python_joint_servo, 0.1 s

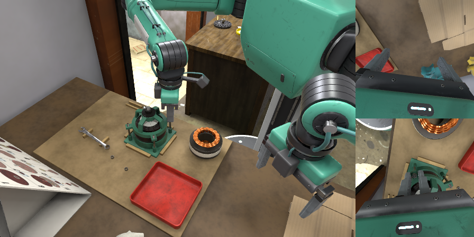R joints 95 20 -96 106 93 -85 114, 504 -4 916, -1 -1 -100, 48 88 -1, 17. L joints 98 75 -83 124 100 -102 50, 441 369 1014, 0 0 -100, 0 100 0, 110. Torso joints 567. Base. Camera 754 502 1446, -35 -63 -69, -89 46 2
right.servo_j([1.655, 0.353, -1.668, 1.849, 1.630, -1.488, 1.989])
right.gripper.move(0.017)
left.servo_j([1.716, 1.313, -1.442, 2.163, 1.754, -1.772, 0.871])
left.gripper.move(0.110)
torso.move(0.567)
base.move(0.000, 0.000, 0.000)

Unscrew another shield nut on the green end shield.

right.servo_j([1.668, 0.351, -1.683, 1.852, 1.633, -1.476, 2.281])
right.gripper.move(0.008)
